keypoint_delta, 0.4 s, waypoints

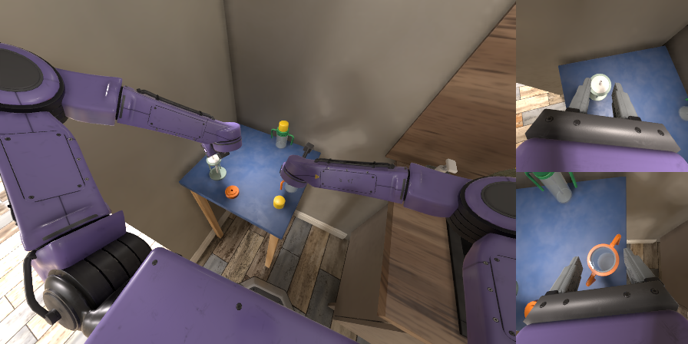R 144 537 409, 17 80 57, 95 3 -32, 76. L -171 462 468, -41 74 52, 79 1 61, 40. Base. Head 22 52. Camera 649, 0 79 61, 100 0 0

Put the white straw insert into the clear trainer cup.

R535497449456463518466473564 L492513505506499503503500506 B500500500
